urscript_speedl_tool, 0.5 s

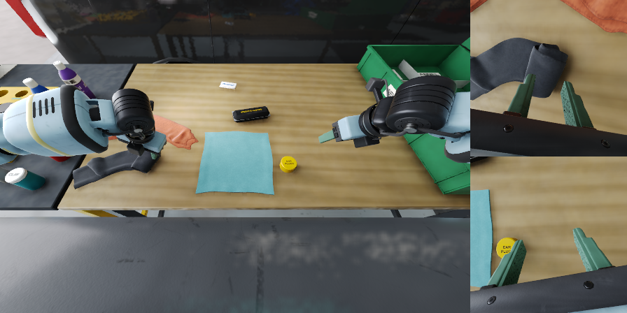R 288 379 304, -7 91 42, 98 -1 17, 65. L -279 445 294, -32 94 13, 91 34 -22, 36. Base. Head 0 58. Camera 518, 0 85 53, 100 0 0

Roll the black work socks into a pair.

speedl(in_tool([0.000, 0.000, 0.000, 0.00, 0.00, 0.00]), a=5) # right
rq_move(103) # right
speedl(in_tool([-0.006, 0.023, 0.063, 0.19, 0.09, 0.20]), a=5) # left
rq_move(171) # left
set_base([0.000, 0.000, 0.000])
set_head([0.00, 0.00])
